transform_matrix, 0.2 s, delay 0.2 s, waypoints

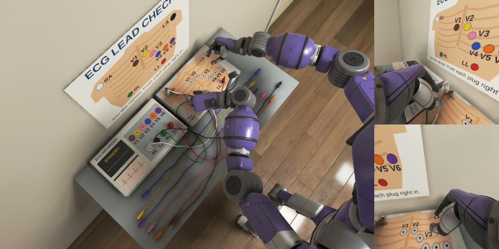R 708 -250 107, 22 53 -82, 93 -38 0, 11, tips 15 29 124, 15 66 126, 7 43 74, -10 40 66. L 658 -69 121, 66 -14 -74, -36 -92 -14, 7, tips 15 -31 124, 15 -63 125, 6 -44 74, -10 -40 66. Base. Camera 401 243 1054, 20 -21 -96, -75 -66 -1
right matrix: 0.309 0.926 0.219 0.708 0.757 -0.379 0.533 -0.250 0.576 0.002 -0.817 0.107; gripper: 0.011; thumb: 0.015 0.029 0.124; index: 0.015 0.066 0.126; middle: 0.007 0.043 0.074; ring: -0.010 0.040 0.066
left matrix: 0.660 -0.359 0.660 0.658 -0.359 -0.922 -0.142 -0.069 0.660 -0.144 -0.737 0.121; gripper: 0.007; thumb: 0.015 -0.031 0.124; index: 0.015 -0.063 0.125; middle: 0.006 -0.044 0.074; ring: -0.010 -0.040 0.066
base: 0.000 0.000 0.000

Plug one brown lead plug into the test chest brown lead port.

right matrix: 0.309 0.926 0.218 0.707 0.757 -0.378 0.533 -0.249 0.576 0.001 -0.818 0.106; thumb: 0.015 0.028 0.124; middle: 0.006 0.043 0.073; ring: -0.010 0.041 0.065
left matrix: 0.666 -0.342 0.663 0.662 -0.348 -0.929 -0.130 -0.067 0.660 -0.144 -0.737 0.097; thumb: 0.016 -0.031 0.125; index: 0.016 -0.062 0.125; middle: 0.006 -0.043 0.073
